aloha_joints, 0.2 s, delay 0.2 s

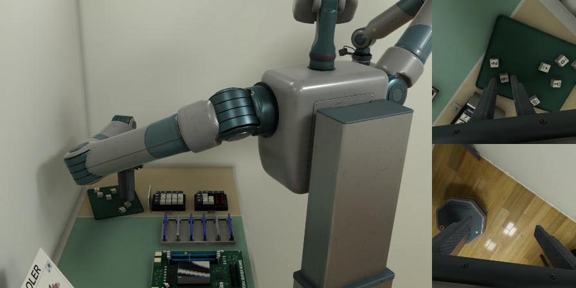R joints -7 134 -12 129 -61 50 -153, 394 -456 323, 0 0 -100, 0 -100 0, 128. L joints 53 47 -62 92 66 -90 151, 610 346 46, 0 0 -100, 93 37 -1, 28. Torso joints 824. Base. Camera -914 805 889, 82 -43 -38, -46 -89 2
[0.919, 0.826, -1.085, 1.611, 1.149, -1.563, 2.632, 0.22, -0.122, 2.340, -0.204, 2.258, -1.072, 0.872, -2.673, 1.00, 0.824, 0.000, 0.000, 0.000]

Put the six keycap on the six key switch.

[0.909, 0.824, -1.082, 1.602, 1.143, -1.553, 2.649, 0.22, -0.123, 2.340, -0.203, 2.258, -1.072, 0.872, -2.672, 1.00, 0.824, 0.000, 0.000, 0.000]
